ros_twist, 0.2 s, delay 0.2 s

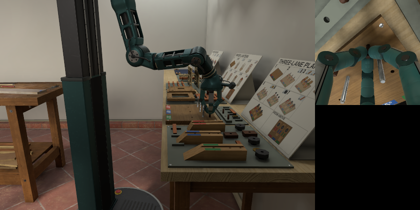R 478 -25 43, 0 0 -100, -86 -50 0, 3, tips 0 -9 152, 9 5 152, -8 5 152. Base. Camera 449 -965 321, -21 94 -26, 98 21 -1

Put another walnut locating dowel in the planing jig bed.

twist: {linear: {x: 0.001, y: -0.001, z: -0.025}, angular: {x: 0.00, y: 0.00, z: 0.00}}
gripper: {position: 0.000}
thumb: {thumb_x: 0.000, thumb_y: 0.000, thumb_z: 0.000}
index: {index_x: 0.000, index_y: 0.000, index_z: 0.000}
middle: {middle_x: -0.003, middle_y: 0.009, middle_z: 0.003}
cmd_vel: {linear: {x: 0.000, y: 0.000}, angular: {z: 0.00}}
